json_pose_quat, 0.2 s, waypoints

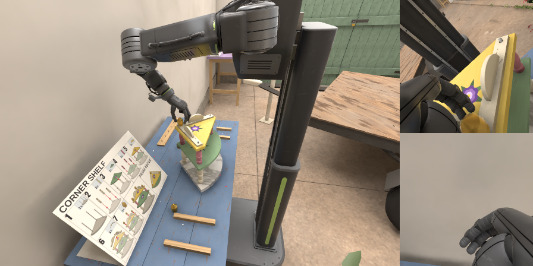R 421 -380 471, 14 52 -85, 96 -26 0, 30, tips 13 18 104, 17 61 105, 3 60 105, -10 61 102, -24 62 92. L 359 3 284, 1 0 -100, 100 -2 1, 31, tips 14 -17 105, 21 -62 106, 5 -60 105, -8 -34 50, -19 -34 45. Base. Camera 87 742 729, 20 -81 -55, -98 -21 -4
{"right": {"position": [0.421, -0.380, 0.471], "rotation": [0.169, -0.763, -0.583, -0.221], "gripper": 0.030, "thumb": [0.013, 0.018, 0.104], "index": [0.017, 0.061, 0.105], "middle": [0.003, 0.060, 0.105], "ring": [-0.010, 0.061, 0.102], "little": [-0.024, 0.062, 0.092]}, "left": {"position": [0.359, 0.003, 0.284], "rotation": [0.003, 0.716, 0.698, 0.005], "gripper": 0.031, "thumb": [0.014, -0.017, 0.105], "index": [0.021, -0.062, 0.106], "middle": [0.005, -0.060, 0.105], "ring": [-0.008, -0.034, 0.050], "little": [-0.019, -0.034, 0.045]}, "base": [0.000, 0.000, 0.000]}

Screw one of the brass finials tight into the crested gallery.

{"right": {"rotation": [0.168, -0.764, -0.583, -0.220], "gripper": 0.031, "ring": [-0.010, 0.060, 0.102]}, "left": {"rotation": [0.004, 0.492, 0.871, 0.002], "gripper": 0.032, "thumb": [0.013, -0.017, 0.105], "index": [0.020, -0.062, 0.105], "ring": [-0.008, -0.034, 0.053], "little": [-0.019, -0.034, 0.047]}}
